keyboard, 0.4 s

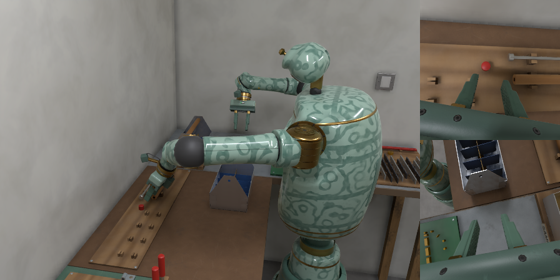R 145 595 1668, -9 88 -47, -98 1 20, 38. L -209 721 1278, -45 88 19, 38 0 92, 40. Base. Camera 786, 0 37 93, 100 -1 0

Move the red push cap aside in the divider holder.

L> a13 f17 s2
